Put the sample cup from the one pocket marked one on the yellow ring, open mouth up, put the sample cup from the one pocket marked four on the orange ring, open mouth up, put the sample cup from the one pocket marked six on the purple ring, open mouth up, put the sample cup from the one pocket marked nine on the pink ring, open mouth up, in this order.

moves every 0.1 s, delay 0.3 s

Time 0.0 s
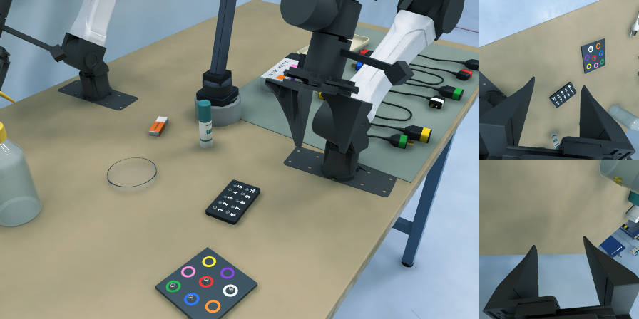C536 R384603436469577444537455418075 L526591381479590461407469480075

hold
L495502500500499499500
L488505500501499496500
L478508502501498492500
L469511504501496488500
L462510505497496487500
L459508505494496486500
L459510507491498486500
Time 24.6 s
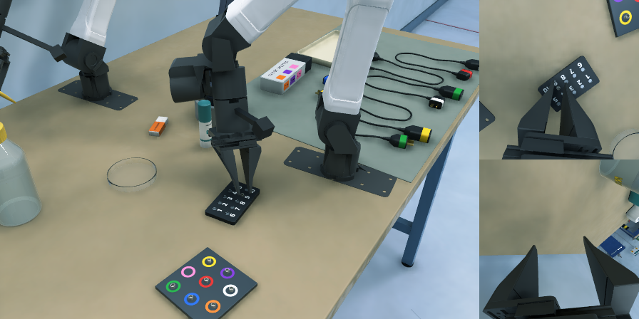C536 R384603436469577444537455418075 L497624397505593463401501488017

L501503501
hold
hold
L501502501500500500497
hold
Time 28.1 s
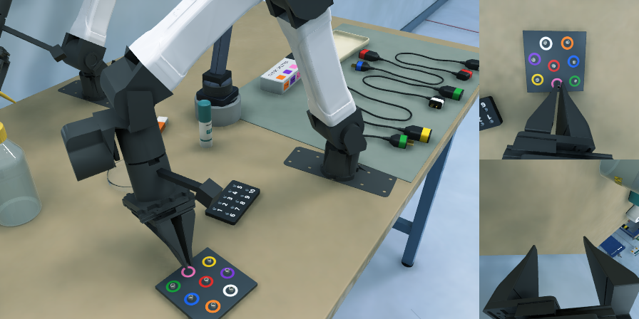C536 R384603436469577444537455418075 L479622355520593468412502452006

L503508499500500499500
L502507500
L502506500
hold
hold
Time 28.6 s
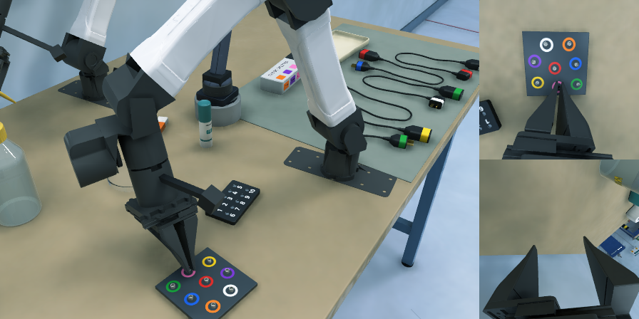C536 R384603436469577444537455418075 L479625355520592468412502452006

L501503499500500499510
hold
hold
hold
hold
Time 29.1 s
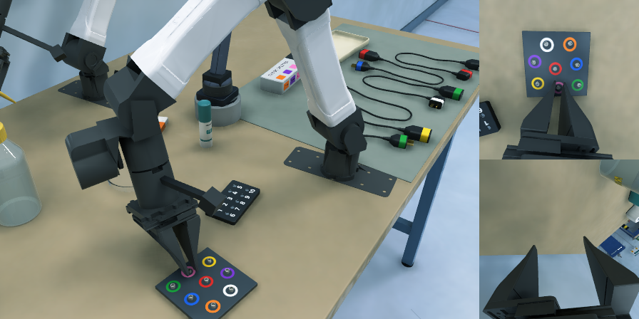C536 R384603436469577444537455418075 L480625355520592468412502452012

hold
L500496499
L500489499
L498480500498500500500
L497471502496500500540
L495460505492500498540
L493453509489501495540
L492454511486501493536
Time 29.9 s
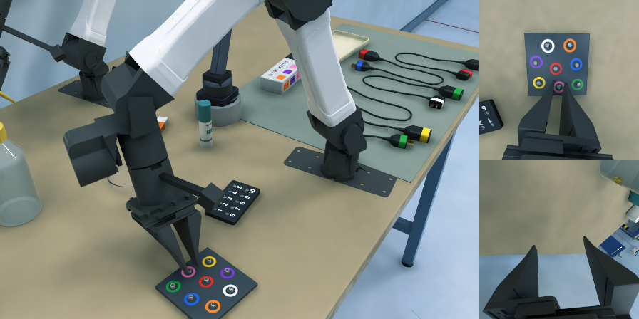C536 R384603436469577444537455418075 L480623355522592468412504452016

L493461510485500492500
L493470509487500493500
L494477507489501493500
L496484506492501495500
L497491504495500497500
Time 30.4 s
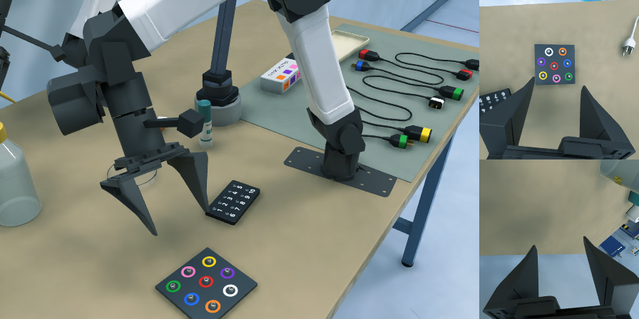C536 R384603436469577444537455418075 L477603359529583451412502452075

L498496502497500499500
hold
L499499500
hold
hold
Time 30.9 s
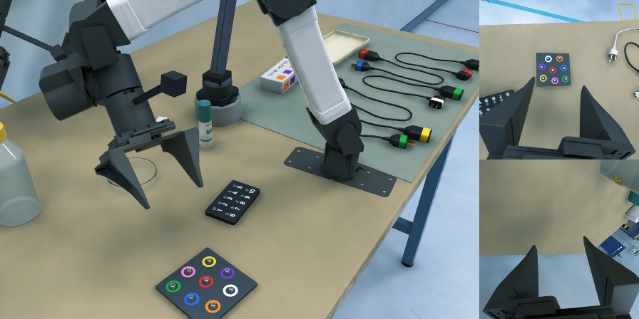C536 R384603436469577444537455418075 L475596362534574442412502452075

hold
hold
hold
hold
hold
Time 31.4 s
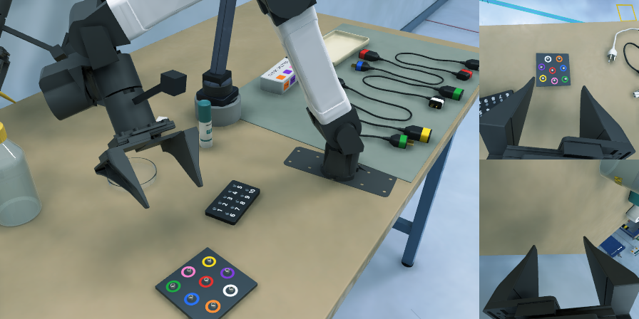C536 R384603436469577444537455418075 L475596362534574442412502452075

hold
hold
